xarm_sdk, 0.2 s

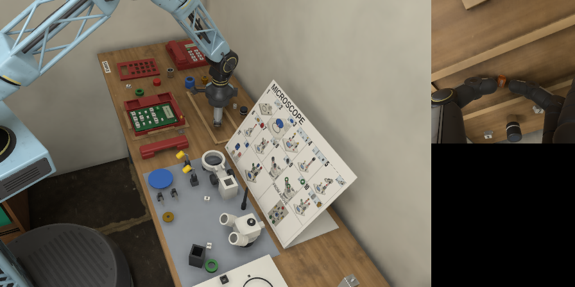R 778 -126 11, 5 4 -100, 73 68 6, 17, tips 0 -22 158, 30 123 158, 0 19 160, -30 124 157. Base. Camera 21 -802 933, 51 46 -72, 70 -71 5
arm.set_servo_cartesian([778.1, -125.6, 11.0, 176.4, 0.0, 133.2])
arm.set_gripper_position(95)
arm.move_thumb(0.0, -21.5, 158.2)
arm.move_index(30.3, 123.3, 158.3)
arm.move_middle(0.0, 18.9, 160.1)
arm.move_ring(-30.3, 124.4, 157.2)
base.move(0.0, 0.0, 0.0)

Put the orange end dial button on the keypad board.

arm.set_servo_cartesian([778.0, -125.6, 11.1, 176.4, 0.0, 133.2])
arm.set_gripper_position(43)
arm.move_thumb(0.0, -16.5, 158.2)
arm.move_index(30.3, 125.0, 156.7)
arm.move_middle(0.0, 13.9, 160.1)
arm.move_ring(-30.3, 124.4, 157.1)
